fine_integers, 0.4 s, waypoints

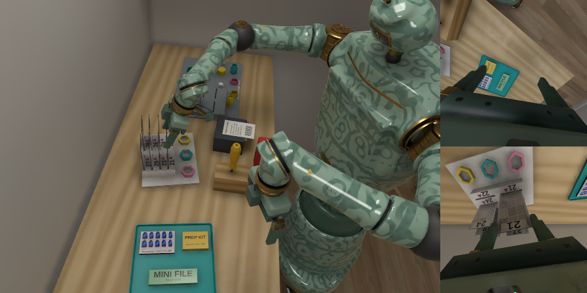R 658 -155 176, 34 -11 -93, 15 99 -6, 68. L 521 245 277, 0 0 -100, 0 100 0, 110. Base. Camera 788 604 955, -26 -63 -73, -95 30 8
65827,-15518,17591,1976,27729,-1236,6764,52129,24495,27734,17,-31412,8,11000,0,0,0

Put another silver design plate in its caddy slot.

66007,-15377,16808,1985,27769,-1153,5777,52140,24493,27727,16,-31418,6,11000,0,-1,0
